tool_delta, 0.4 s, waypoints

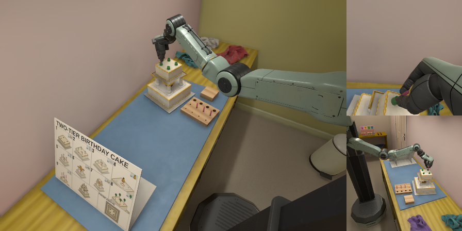R -73 493 866, -6 99 9, -43 -10 90, 0, tips 20 44 148, 22 68 150, 8 54 76, -14 52 68. Base. Camera 790, 0 75 66, 100 1 0

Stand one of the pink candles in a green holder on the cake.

R500503475500500500508t500494499i499509499m500500502r500498505 B500500500
